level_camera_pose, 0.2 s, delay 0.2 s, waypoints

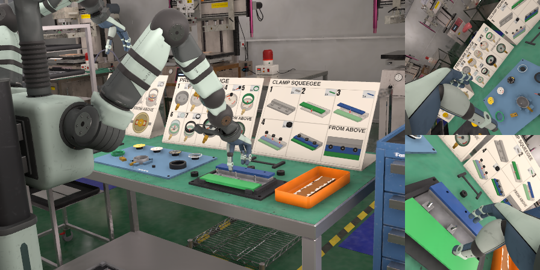R 82 427 1348, -2 100 4, 64 -2 77, 59, tips 13 3 105, 20 75 106, 5 75 105, -9 34 54. L -289 79 1607, 0 100 0, -64 0 -77, 81, tips 13 10 103, 18 -89 104, 3 -89 105, -11 -90 102. Base. Camera 1298, -1 24 97, 100 6 0
R521607587498600504564498577059t500500500i500500500m500500500r500500500 L428520652500600500436500423081t500500500i500500500m500500500r500500500 B500500500

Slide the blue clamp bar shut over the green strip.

R526610600500600501563500577059
